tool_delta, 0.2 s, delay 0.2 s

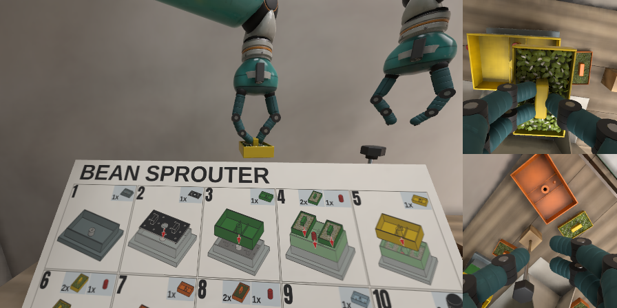R 361 -11 331, 0 100 -1, 67 -1 -74, 18, tips 0 -18 145, 12 17 146, -12 17 146. L 49 28 338, -1 100 0, 100 1 5, 7, tips 0 13 145, 12 -10 147, -12 -10 146. Base. Camera 312, 0 20 98, 100 0 0

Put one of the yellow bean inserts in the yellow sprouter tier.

R500500500500500500501t500500500i500500500m500500500 L498500579500501501493t500486495i500513495m500512495
